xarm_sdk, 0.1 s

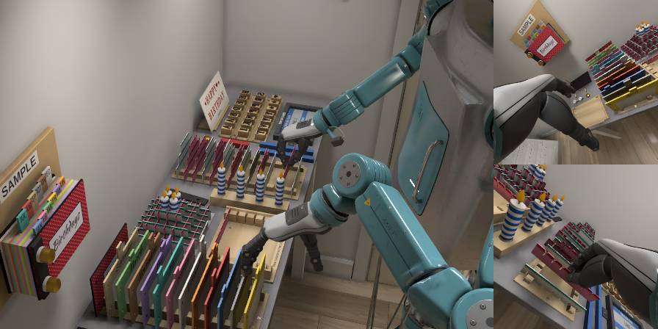R 331 -374 61, 13 -4 -99, 96 -25 13, 0, tips 15 42 124, 23 54 125, 7 54 125. L 390 230 267, 0 0 -100, -100 0 0, 96, tips 15 12 123, 21 -106 124, 4 -106 125. Base. Camera 480 1007 1016, -2 -82 -57, -100 0 3
right.set_servo_cartesian([330.5, -374.4, 61.5, 172.5, 0.2, 75.5])
right.set_gripper_position(0)
right.move_thumb(15.3, 41.6, 124.3)
right.move_index(23.4, 54.1, 125.2)
right.move_middle(6.6, 53.7, 125.4)
left.set_servo_cartesian([390.4, 230.0, 266.6, 180.0, 0.0, -90.0])
left.set_gripper_position(850)
left.move_thumb(15.2, 12.0, 123.1)
left.move_index(21.2, -105.7, 124.2)
left.move_middle(4.1, -106.2, 125.3)
base.move(0.0, 0.0, 0.0)

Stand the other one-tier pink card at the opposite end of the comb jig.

right.set_servo_cartesian([330.7, -374.4, 76.2, 172.4, 0.1, 75.5])
right.set_gripper_position(3)
right.move_thumb(16.2, 51.7, 120.7)
right.move_index(22.6, 50.5, 123.7)
right.move_middle(6.1, 49.0, 123.4)
